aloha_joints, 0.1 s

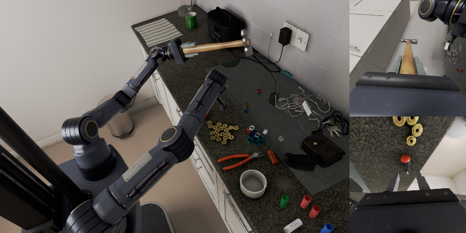R joints -20 84 49 23 -39 85 -71, 586 187 65, -17 43 -89, -94 -34 1, 46. L joints 57 96 127 74 134 -53 -150, 637 308 285, 59 -75 30, 18 -24 -95, 32. Torso joints 526. Camera 307 -558 844, 13 68 -72, 92 -35 -17
[0.990, 1.680, 2.223, 1.285, 2.331, -0.920, -2.620, 0.29, -0.350, 1.467, 0.852, 0.406, -0.682, 1.478, -1.247, 0.42, 0.526]

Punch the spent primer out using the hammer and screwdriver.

[0.983, 1.697, 2.234, 1.288, 2.340, -0.912, -2.636, 0.00, -0.338, 1.491, 0.840, 0.436, -0.689, 1.426, -1.259, 0.40, 0.526]
